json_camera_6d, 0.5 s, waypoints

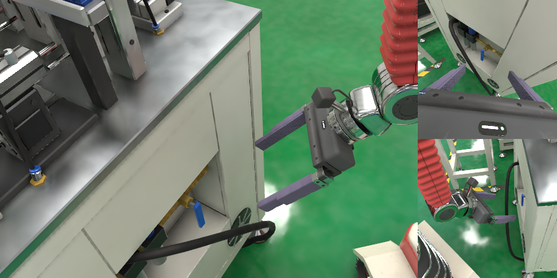R 103 61 742, -64 48 59, 4 -75 66, 128. Camera 1162, -12 -65 -75
{"arm": {"position": [0.103, 0.061, 0.742], "rotation": [-0.764, -0.446, -0.465, 0.041, -0.754, 0.655], "gripper": 0.128}}

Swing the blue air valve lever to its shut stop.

{"done": true}
